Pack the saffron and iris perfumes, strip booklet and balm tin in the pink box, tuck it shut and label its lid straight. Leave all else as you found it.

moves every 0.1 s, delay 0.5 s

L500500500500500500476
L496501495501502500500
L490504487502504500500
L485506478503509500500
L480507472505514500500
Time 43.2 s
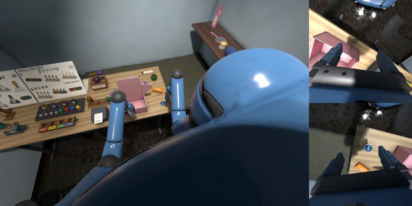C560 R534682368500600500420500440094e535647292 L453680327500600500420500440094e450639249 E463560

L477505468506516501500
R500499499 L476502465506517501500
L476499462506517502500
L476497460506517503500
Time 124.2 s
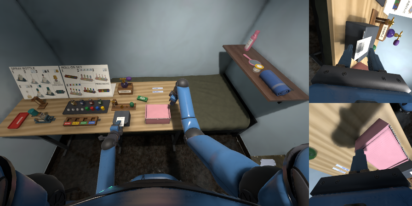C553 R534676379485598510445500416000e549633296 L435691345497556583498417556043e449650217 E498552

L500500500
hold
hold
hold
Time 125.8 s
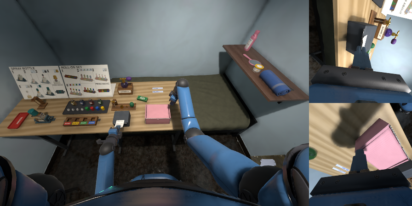C553 R534676379485598510445500416000e549633295 L435686337496554584498416554000e450648210 E498552

hold
L500500500
L501500500
L507499502498496500500
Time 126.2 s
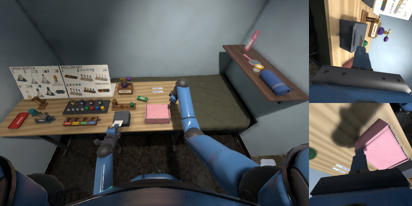C553 R534676380485598510445500416000e549634296 L435677336495549587499413549000e450646206 E498552

L516497505497493501500
L529492512501494501500
L542488517505497500500
L548488519506500500500
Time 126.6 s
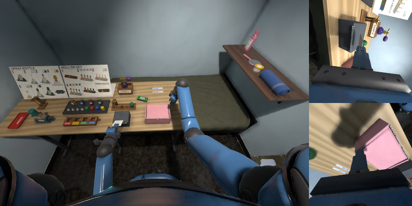C553 R534676379485598510445500416000e549634296 L435677336495549587498413549000e451646206 E498552

L549490520507502499500
L550493520507503498500
L550495520507503498500
L550497520506503499500
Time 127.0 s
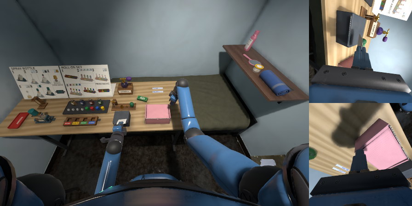C553 R534676380485598510445500416000e549634296 L445674340488549587496413549000e443647209 E498552

R499500500 L550498520505503499500
R492498500 L550499520505503499500
R483495500 L549501520504503499500
R470494501 L547505519501504500500
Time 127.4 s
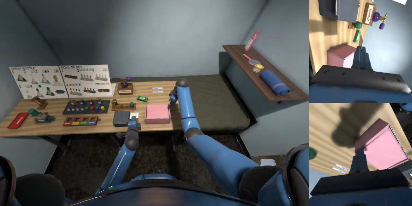C553 R534676379485598510445500416000e549634296 L467670349491539591495408539000e438650221 E498552

R459494501500501500500 L543510518499504501500
R454499500 L530518514498503502500
R455506500500501500500 L516523509497502502500
R464515500 L506521505
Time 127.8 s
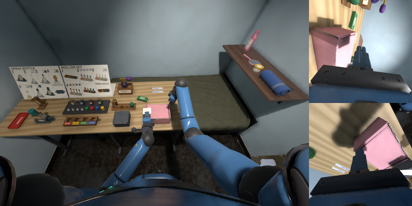C553 R531675379485598510445500416000e548633296 L490670358495532595495405531000e444652236 E498552

R476521500 L501516502
R489522500 L499511501
R497520500 L500507501
R500516500
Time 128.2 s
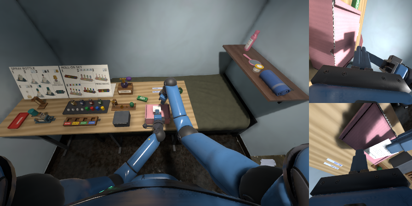C553 R513674380485598510444500417000e541631297 L506676365498533595499405533000e454651248 E498552

R501511500
R501506500
R501506499
hold
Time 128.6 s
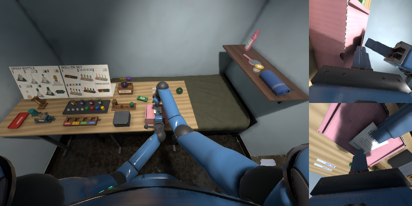C553 R505683380486599510444500417000e536630298 L507683366499534594499406534000e456651251 E498552

hold
L500500501
hold
hold
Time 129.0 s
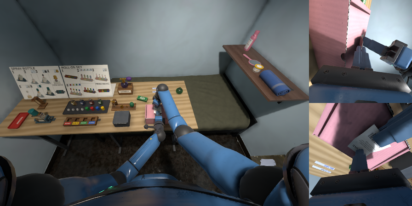C553 R504687381485598510444500417000e536630298 L507683367499534594499406534000e456651251 E498552

hold
L500501500500500500512
hold
hold
L500500501
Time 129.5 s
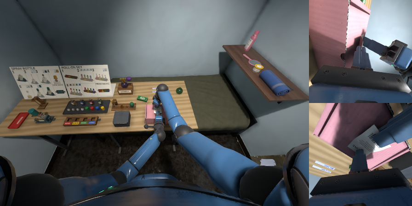C553 R504687381485598510444500417000e536630298 L507683367499534594499406534000e457651252 E498552

L500499499
L500498495
L498496489499500500540
L494493483499500500540
R500504500 L488491477500500500540
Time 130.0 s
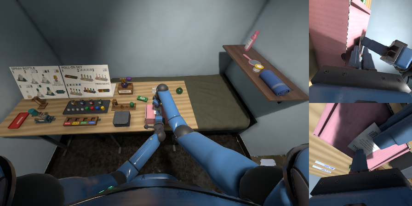C553 R504687381485598510444500417000e536630298 L507683367499534594499406534012e457651252 E498552

R500499499 L477489474500500500540
R500496496 L467489473499500501540
R500496489 L463486475500500500540
R500500485 L460486477501499500540
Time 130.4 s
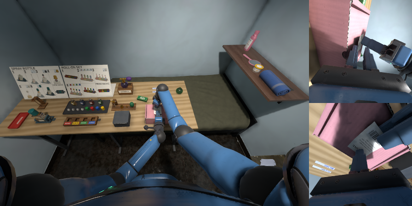C553 R504687381485598510444500417000e536630298 L507682364499534594499406534026e455651249 E498552

R500506490 L458486481501499500531
R500508498 L458487484500500500500
L457489487
R501504500 L456490490
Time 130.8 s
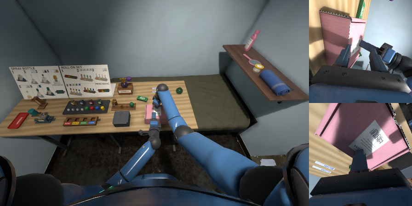C553 R504686379485598510444500417000e536630297 L497677352499535594500406535052e445652237 E498552

R500499500 L458491491
R501496497 L465492492
R501496488 L476493494
R501500483 L487495495
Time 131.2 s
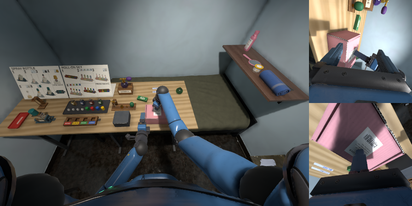C553 R504687376485598510444500417000e537633294 L479671344499534594499406534094e435650223 E498552

R500506489 L494498497
R500508497
hold
R500503501
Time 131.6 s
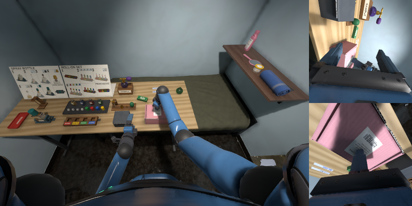C553 R505686375486598510444500417000e537634293 L461667339500535594499406535094e435647208 E498552

R500499501
R500496497
R500496488
R500500483
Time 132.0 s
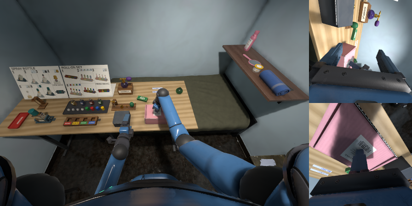C553 R504687371485598510444500417000e537637290 L457665338499534594500406534094e436646206 E498552

R500506490500501500500
R500508497
R500505500
hold
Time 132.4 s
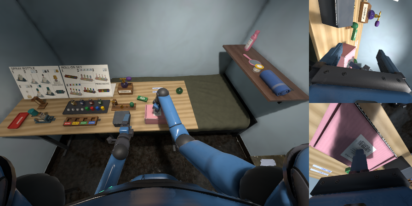C553 R505686370486598510444500417000e538637288 L457666338499534594500406534094e437646205 E498552

hold
L500500501
hold
hold
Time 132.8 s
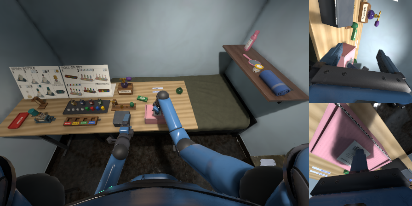C553 R505687366486598510443500418000e538639285 L457665338499534594500406534094e437646206 E498552

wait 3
L500500502
hold
L500501501
hold
R500504500
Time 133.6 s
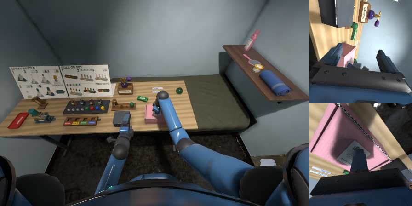C553 R505687366486598510443500418000e538639285 L457665338499534594499406534094e437646206 E498552

R501495500
R502484500500500500540
R511476497501501501540
R525476491502502503540
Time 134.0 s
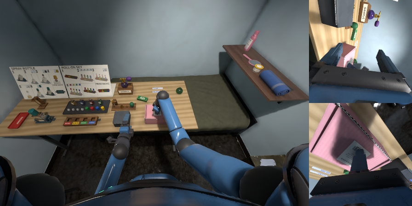C553 R505687366486598510443500418000e538639285 L457665339499534594499406534094e437646206 E498552

R535481487503503504540
R540485486503504504540
R543487487503505504540
R543488487503505504540
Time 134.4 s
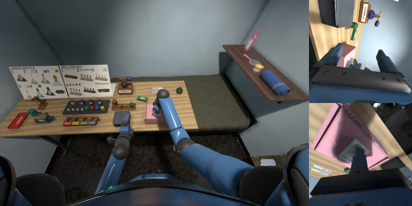C553 R506682365486598510443500418000e538639285 L457666338499534594499406534094e437646206 E498552

R542488486503505504540
R542488486503504504535
R540488486503504504500
R537489488503504504500
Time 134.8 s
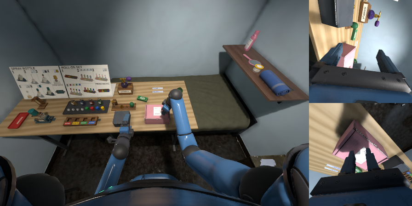C553 R521674360481597516439501421038e545644278 L457665339499534594500406534094e437646206 E498552

R528492491502503502500
R517495494501502501500
R508498498
hold
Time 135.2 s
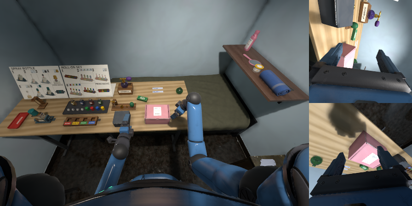C553 R540669354475594523433500426094e553648269 L457666338499534594499406534094e437646206 E498552

R500500500
hold
hold
hold
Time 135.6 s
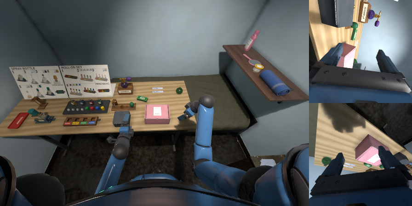C553 R551666350473593527430500428094e556649265 L457666338499534594500406534094e437646206 E498552

hold
hold
hold
hold
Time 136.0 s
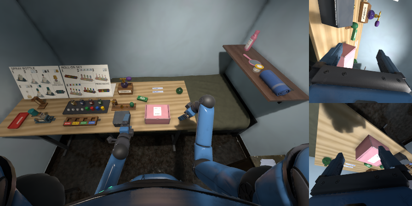C553 R551666350473593526430500428094e557649265 L457666338499534594500406534094e437646206 E498552

hold
hold
hold
hold
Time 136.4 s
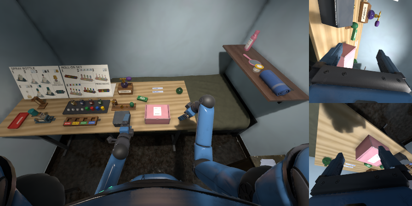C553 R551666350473593526430500428094e557649265 L457666338499534594500406534094e437646206 E498552

done
